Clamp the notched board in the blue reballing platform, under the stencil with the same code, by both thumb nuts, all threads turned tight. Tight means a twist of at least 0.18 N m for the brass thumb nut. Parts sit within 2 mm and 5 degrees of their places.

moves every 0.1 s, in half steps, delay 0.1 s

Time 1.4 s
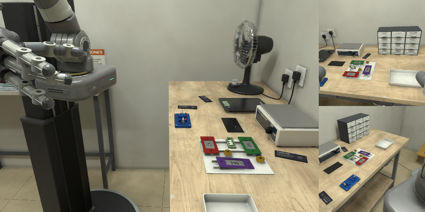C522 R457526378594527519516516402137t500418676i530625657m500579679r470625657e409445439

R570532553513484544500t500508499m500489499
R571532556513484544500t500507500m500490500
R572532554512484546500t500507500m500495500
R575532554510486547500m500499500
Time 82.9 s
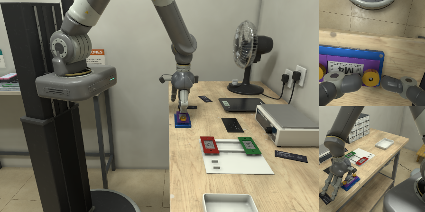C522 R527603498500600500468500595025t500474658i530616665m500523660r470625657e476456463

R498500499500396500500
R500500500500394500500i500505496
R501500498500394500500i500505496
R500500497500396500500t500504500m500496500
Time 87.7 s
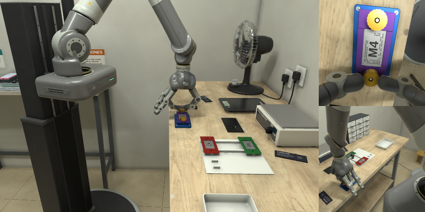C522 R527603497500600500400500498017t500477658i530611668m500518660r470611667e470454513

R500502500500488500500t500501500i500501500m500499500
R500502500500452500500t500499500m500501500
R500502500500414500500t500497500m500503500
R500500497500396500500t500496500i500498501m500504500
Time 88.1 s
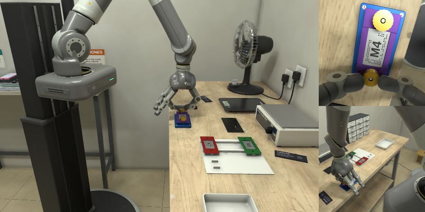C522 R527603497500600500404500473018t500477658i530612668m500518660r470611667e471453509

R500500497500392500500i500500501
R501500498500394500500i500502499m500503500r500504497
R503500500500396500500t500499500i500509493r500508494
R503500500500394500500t500501500i500509493r500510492
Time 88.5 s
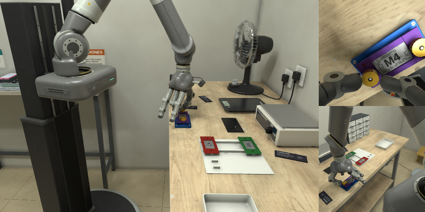C522 R527603497500600500454500411025t500474658i530613667m500522660r470613666e472452501

R500500500500394500500i500506495r500509493
R500498500502396501500t500501500i500505496r500507495
R500498500502396501500i500506495
R501500498500394500500r500502498e507500457
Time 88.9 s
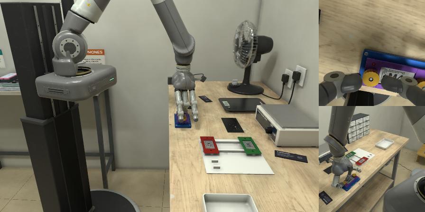C522 R527603497500600500532500405025t500475658i530620661m500523660r470623658e473451493

R502500501500396500500
R502500501502396501500i500502498
R500500500502396501500
R500500500500396500500i500502498
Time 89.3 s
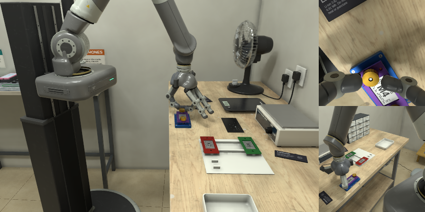C522 R527603497500600500591500458025t500475658i530623659m500523660r470624657e474451484

R499500502500394500500i500503497
R499500502500394500500
R500500500502396501500
R500500500502396501500
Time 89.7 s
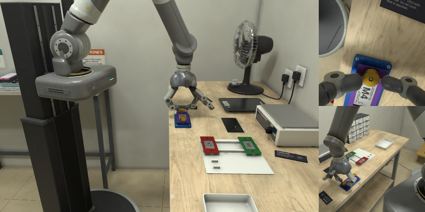C522 R527603497500600500593500537025t500475658i530622659m500523660r470624657e475452477

R499500502500396500500
R499500502500396500500
R499500502500394500500
R498500499500394500500
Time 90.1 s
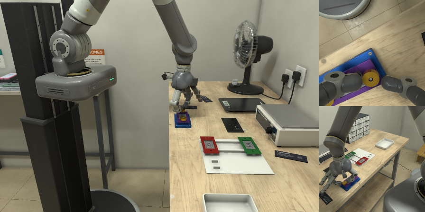C522 R527603498500600500537500593025t500475658i530622659m500523660r470624657e476454469

R498500499500396500500
R498500499500396500500
R498502499500394500500
R500500500500396500500
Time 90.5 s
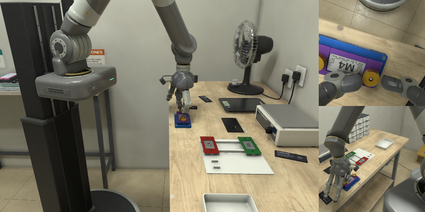C522 R527603497500600500458500591025t500475658i530622659m500523660r470624657e477456462

R498500499502396501500
R498500499500394500500
R498500499500396500500t500504500i500502498m500496500
R500500500500398500500t500505500m500495500
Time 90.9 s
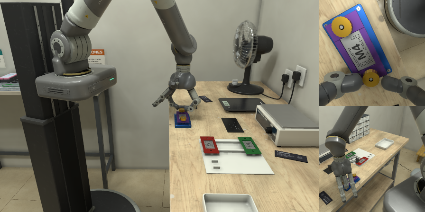C522 R527603497500600500405500532025t500475658i530622659m500523660r470624657e478459454

R501500498500404500500
R500500500500438500500t500499500i500503497m500495500
R499500502500478500500m500499500
R499500502t500500499i500502498m500498499r500498502
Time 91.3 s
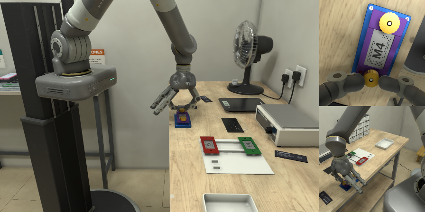C522 R527603497500600500403500476018t500477658i530621660m500519660r470624657e478462450

Ri500499500m500498499r500495504
Rt500503499i500498501m500497499r500494505
R500500500500520500500i500499501r500493506
R500500500500560500500i500501499r500494504
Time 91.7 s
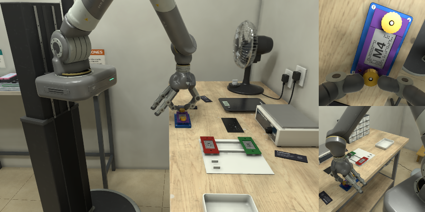C522 R527603497500600500402500478017t500477658i530615665m500518660r470620661e478461451

R500502500500590500500i500502498r500494505
R500502500500602500500r500494504
R502500501500606500500i500498502r500496503e498488527
R502500501500608500500i500495503
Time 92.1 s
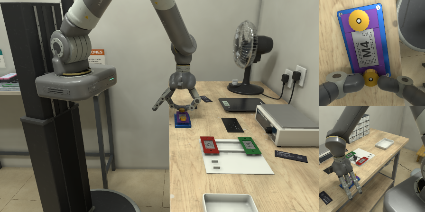C522 R527603497500600500410500544017t500477658i530616664m500518660r470613666e477458457

R502502501500606500500
R502502501500606500500i500498501r500499501
R502500501500606500500i500498501
R503502500500606500500
